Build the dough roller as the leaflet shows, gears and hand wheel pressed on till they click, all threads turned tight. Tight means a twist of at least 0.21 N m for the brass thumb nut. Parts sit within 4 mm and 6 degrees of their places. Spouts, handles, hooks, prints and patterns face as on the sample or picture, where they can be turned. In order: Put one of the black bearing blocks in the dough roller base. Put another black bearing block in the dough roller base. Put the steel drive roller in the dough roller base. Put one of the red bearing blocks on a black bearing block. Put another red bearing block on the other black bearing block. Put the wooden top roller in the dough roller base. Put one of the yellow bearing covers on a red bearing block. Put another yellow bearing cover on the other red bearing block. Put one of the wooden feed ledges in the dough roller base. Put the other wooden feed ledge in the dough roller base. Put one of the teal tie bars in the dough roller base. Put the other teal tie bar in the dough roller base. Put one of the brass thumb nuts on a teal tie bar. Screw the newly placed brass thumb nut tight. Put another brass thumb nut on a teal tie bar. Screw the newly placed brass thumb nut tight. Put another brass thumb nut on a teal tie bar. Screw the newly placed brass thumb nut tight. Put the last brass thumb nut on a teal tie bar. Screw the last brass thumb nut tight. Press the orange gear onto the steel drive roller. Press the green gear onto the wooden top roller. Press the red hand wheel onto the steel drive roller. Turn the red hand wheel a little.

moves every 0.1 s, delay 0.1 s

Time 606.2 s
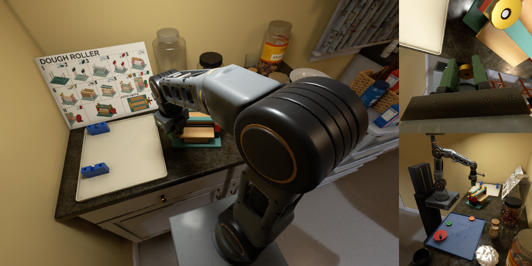C551 R480615345499600500566500575025e525536280

R534492531501480499500
R533492531501481500500
R533492531500481500500
R533492532500480499500
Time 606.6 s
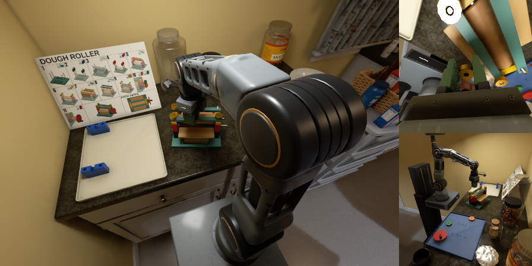C551 R494611358499600500541500591025e525536283

R533492531501480499500
R533492530501481499500
R529495526500484500500
R522499521500487500500
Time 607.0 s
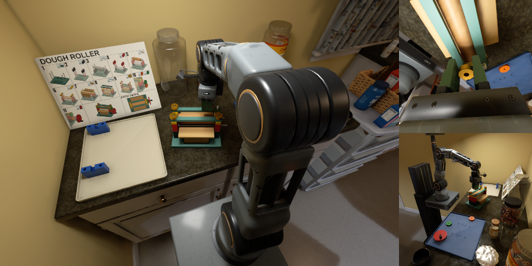C551 R509607371500600501513499599025e526537291

R513506513500492500500
R506511506501496499500
R502509502
R500503500500500500500
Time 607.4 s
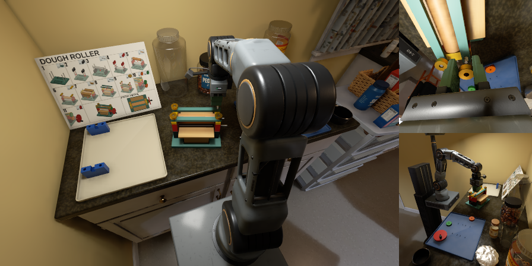C551 R515609377500600500500500600025e526539296

hold
hold
hold
R500502499
R500504499
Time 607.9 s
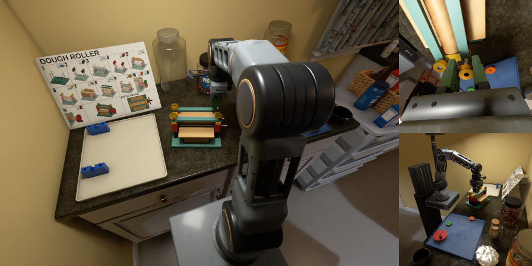C551 R515610377500600500500500600025e526539296

R500505500
R500505500
R500505500
R500505500
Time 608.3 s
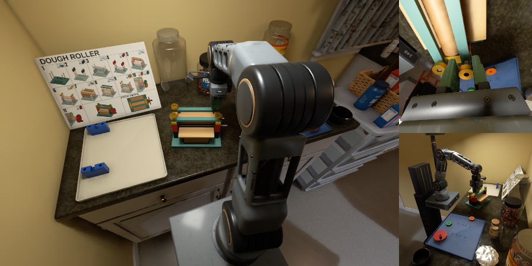C551 R515612377500600500500500600025e526539297

R500505500
R500505500
R500505499
R500505500
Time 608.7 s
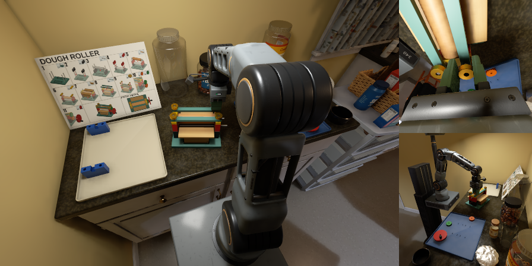C551 R515614377500600500500500600025e526539297

hold
hold
R500502501500509500500
R500502501500518500500
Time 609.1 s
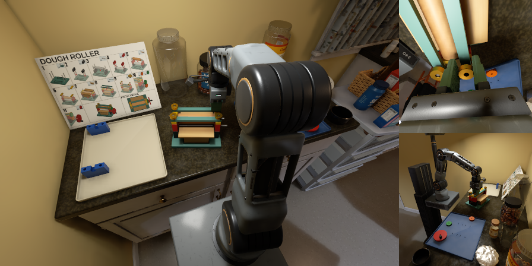C551 R515615377500600500500500600025e526539298

R500502502500523500500
R500502502500526500500
R500502502500527500500
R501502502500527500500
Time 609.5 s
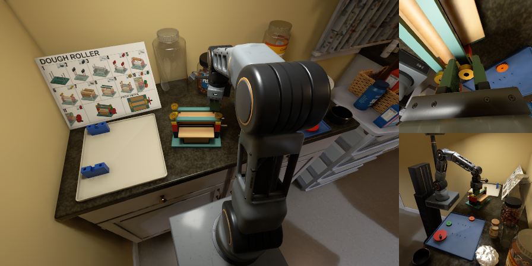C551 R515615378500600501531499595025e526539298

R501502502500527500500
R501502502500527500500
R501502501500527500500
R501502501500528500500
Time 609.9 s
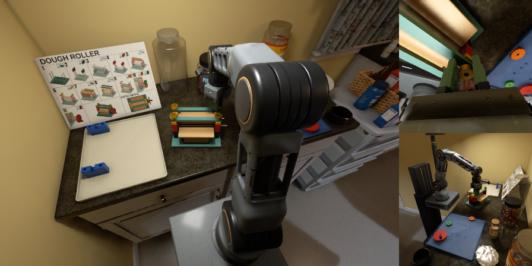C551 R516615378500600501565499576025e526539299

R501501501500528500500
R502501501500527500500
R502501501500527500500
R502501501500528500500
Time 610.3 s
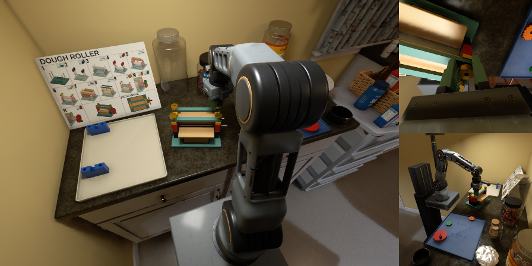C551 R516615379500600501589499545025e526540299

R502501500500528500500
R502501500500527500500
R502501500500527500500
R502501500500528500500
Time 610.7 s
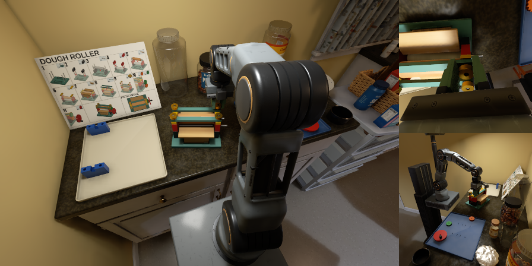C551 R517615379500600501600500506025e527540299

R502501499500528500500
R502501499500527500500
R502501499500527500500
R502501499500527500500
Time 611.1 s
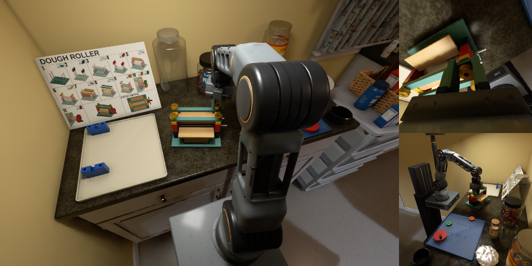C551 R518615379500600500594500467025e527540299

R502501499500527500500
R501501498500527500500
R501501498500528500500
R501501498500528500500
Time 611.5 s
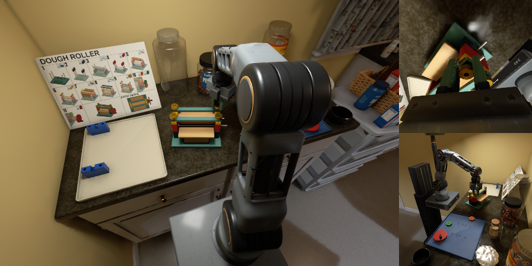C551 R519615379500600500574500433025e527539299

R501501498500527500500
R501501498500527500500
R501501498500527500500
R500501498500527500500
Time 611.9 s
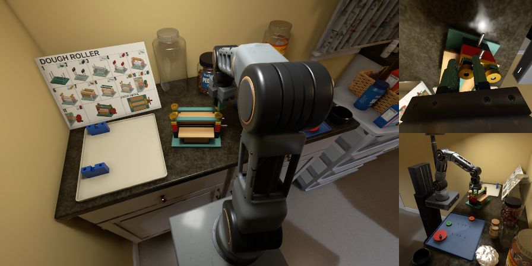C551 R519615378500600500542500409025e527539298

R500501498500527500500
R500501498500526500500
R500501498500526500500
R500501498500527500500
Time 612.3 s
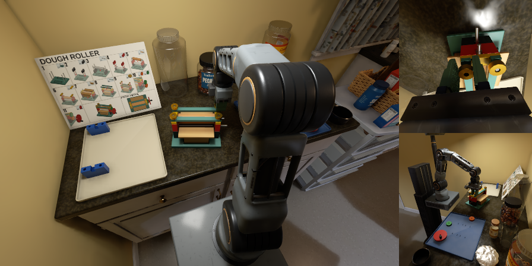C551 R519615377500600500503500400025e527539297

R499501498500527500500
R499501498500527500500
R499501498500527500500
R499501498500527500500
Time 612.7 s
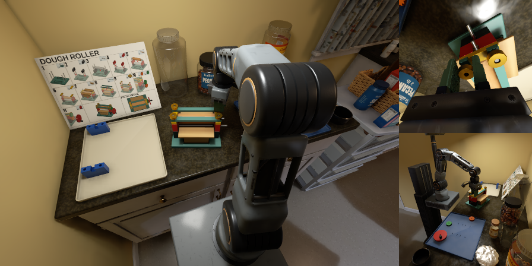C551 R519615376500600500464500407025e527539297

R498501498500526500500
R498501498500526500500
R498501498500527500500
R498501498500527500512
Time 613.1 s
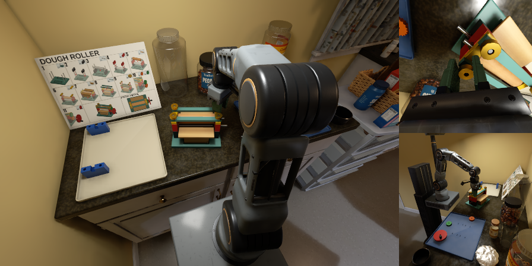C551 R519615375500600500431500428025e527539296

R498501499500524500500
R498501499500520500500
R499501499500511500500
hold
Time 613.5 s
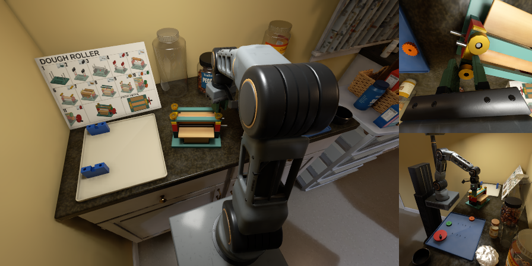C551 R518615375500600500410500457028e527538296

hold
R500500501500500500500
hold
R500500500
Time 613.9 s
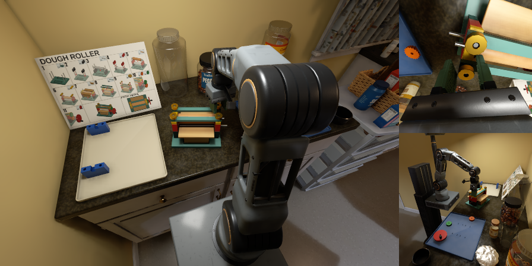C551 R518616375500600500408500460037e527538296

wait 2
R498499504500492500500
R497499507500483500500
R498499505500472500500
R500500502500463500500
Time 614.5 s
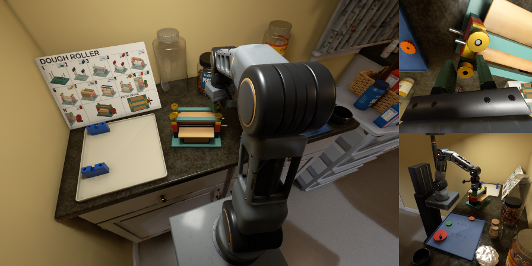C551 R517615376500600500414500449037e527539297

R500500500500454500500
R500500500500448500500
R500500500500445500500
R500500500500445500500
